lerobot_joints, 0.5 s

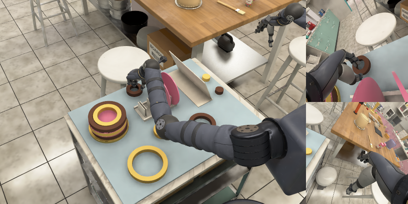R joints 85 43 -70 87 -120 79 -138, 661 -231 262, 0 0 -100, 100 0 0, 96, tips 15 -12 123, 21 106 124, 4 106 125, -13 107 122, -28 104 102. L joints 55 30 -36 58 24 -69 40, 722 383 66, 0 0 -100, -88 -47 1, 28, tips 15 -25 124, 24 -68 125, 7 -69 125, -10 -41 66, -22 -39 59. Torso joints 685. Base. Camera -323 652 1128, 64 -21 -74, -31 -95 0
{"right_j1.pos": 85.0, "right_j2.pos": 42.6, "right_j3.pos": -69.7, "right_j4.pos": 87.2, "right_j5.pos": -119.6, "right_j6.pos": 79.0, "right_j7.pos": -138.0, "right_grip.pos": 100, "right_thumb_x.pos": 15.0, "right_thumb_y.pos": -12.0, "right_thumb_z.pos": 123.1, "right_index_x.pos": 21.1, "right_index_y.pos": 105.6, "right_index_z.pos": 124.2, "right_middle_x.pos": 4.0, "right_middle_y.pos": 106.3, "right_middle_z.pos": 125.3, "right_ring_x.pos": -12.5, "right_ring_y.pos": 106.7, "right_ring_z.pos": 121.6, "right_little_x.pos": -28.1, "right_little_y.pos": 104.4, "right_little_z.pos": 102.2, "left_j1.pos": 54.6, "left_j2.pos": 30.4, "left_j3.pos": -35.7, "left_j4.pos": 57.6, "left_j5.pos": 23.5, "left_j6.pos": -69.3, "left_j7.pos": 39.7, "left_grip.pos": 29, "left_thumb_x.pos": 14.8, "left_thumb_y.pos": -25.2, "left_thumb_z.pos": 124.0, "left_index_x.pos": 23.9, "left_index_y.pos": -68.4, "left_index_z.pos": 125.0, "left_middle_x.pos": 6.7, "left_middle_y.pos": -68.5, "left_middle_z.pos": 125.0, "left_ring_x.pos": -9.9, "left_ring_y.pos": -40.6, "left_ring_z.pos": 66.3, "left_little_x.pos": -21.6, "left_little_y.pos": -39.3, "left_little_z.pos": 59.3, "t1.pos": 685.2, "forward.pos": 0.0, "left.pos": 0.0, "turn_left.pos": 0.0}

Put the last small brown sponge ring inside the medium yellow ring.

{"right_j1.pos": 85.0, "right_j2.pos": 42.6, "right_j3.pos": -69.7, "right_j4.pos": 87.2, "right_j5.pos": -119.5, "right_j6.pos": 79.0, "right_j7.pos": -138.0, "right_grip.pos": 100, "right_thumb_x.pos": 14.9, "right_thumb_y.pos": -12.0, "right_thumb_z.pos": 123.1, "right_index_x.pos": 21.1, "right_index_y.pos": 105.6, "right_index_z.pos": 124.3, "right_middle_x.pos": 3.9, "right_middle_y.pos": 106.3, "right_middle_z.pos": 125.3, "right_ring_x.pos": -12.6, "right_ring_y.pos": 106.7, "right_ring_z.pos": 121.6, "right_little_x.pos": -28.2, "right_little_y.pos": 104.3, "right_little_z.pos": 102.2, "left_j1.pos": 54.2, "left_j2.pos": 30.4, "left_j3.pos": -35.7, "left_j4.pos": 57.7, "left_j5.pos": 23.4, "left_j6.pos": -68.9, "left_j7.pos": 39.8, "left_grip.pos": 30, "left_thumb_x.pos": 14.9, "left_thumb_y.pos": -24.4, "left_thumb_z.pos": 124.1, "left_index_x.pos": 23.8, "left_index_y.pos": -68.0, "left_index_z.pos": 125.0, "left_middle_x.pos": 6.7, "left_middle_y.pos": -67.7, "left_middle_z.pos": 125.0, "left_ring_x.pos": -9.9, "left_ring_y.pos": -40.6, "left_ring_z.pos": 66.5, "left_little_x.pos": -21.4, "left_little_y.pos": -39.2, "left_little_z.pos": 59.0, "t1.pos": 685.2, "forward.pos": 0.0, "left.pos": 0.2, "turn_left.pos": 0.0}
